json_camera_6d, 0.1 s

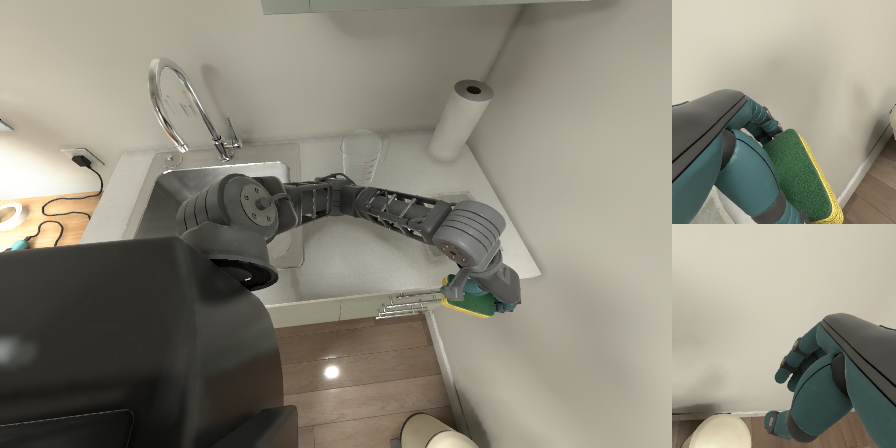R 387 421 280, 0 50 86, 92 34 -20, 30, tips 15 24 124, 21 69 125, 4 69 125, -12 70 122. L 283 153 476, 0 51 86, -95 -28 16, 84, tips 16 8 124, 21 -90 125, 4 -92 125, -13 -87 121. Base. Head 84 60. Camera 1523, 0 -50 -86
{"right": {"position": [0.387, 0.421, 0.280], "rotation": [0.395, -0.794, 0.463, 0.919, 0.341, -0.200], "gripper": 0.030, "thumb": [0.015, 0.024, 0.124], "index": [0.021, 0.069, 0.125], "middle": [0.004, 0.069, 0.125], "ring": [-0.012, 0.070, 0.122]}, "left": {"position": [0.283, 0.153, 0.476], "rotation": [-0.321, 0.817, -0.479, -0.947, -0.277, 0.162], "gripper": 0.084, "thumb": [0.016, 0.008, 0.124], "index": [0.021, -0.090, 0.125], "middle": [0.004, -0.092, 0.125], "ring": [-0.013, -0.087, 0.121]}, "base": [0.000, 0.000, 0.000], "head": [1.463, 1.045]}

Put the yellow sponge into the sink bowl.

{"right": {"position": [0.387, 0.421, 0.280], "rotation": [0.395, -0.794, 0.462, 0.919, 0.341, -0.199], "gripper": 0.030, "thumb": [0.015, 0.025, 0.124], "index": [0.021, 0.070, 0.125], "middle": [0.004, 0.069, 0.125], "ring": [-0.012, 0.070, 0.122]}, "left": {"position": [0.279, 0.166, 0.467], "rotation": [-0.349, 0.809, -0.473, -0.937, -0.302, 0.175], "gripper": 0.069, "thumb": [0.015, 0.004, 0.125], "index": [0.021, -0.088, 0.126], "middle": [0.004, -0.092, 0.125], "ring": [-0.013, -0.085, 0.121]}, "base": [0.000, 0.000, 0.000], "head": [1.463, 1.045]}
